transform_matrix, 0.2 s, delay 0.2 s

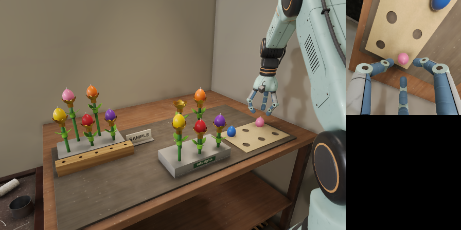R 262 -482 89, 0 0 -100, 92 -39 0, 49, tips 0 -32 147, 28 16 147, -28 16 147. Base. Camera 31 407 452, 57 -71 -41, -79 -62 -2
matrix: 0.387 0.922 -0.001 0.262 0.922 -0.387 0.004 -0.482 0.003 -0.003 -1.000 0.089; gripper: 0.049; thumb: 0.000 -0.032 0.147; index: 0.028 0.016 0.147; middle: -0.028 0.016 0.147
base: 0.000 0.000 0.000

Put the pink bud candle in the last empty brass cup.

matrix: 0.387 0.922 -0.001 0.262 0.922 -0.387 -0.002 -0.482 -0.002 0.000 -1.000 0.079; middle: -0.029 0.016 0.147
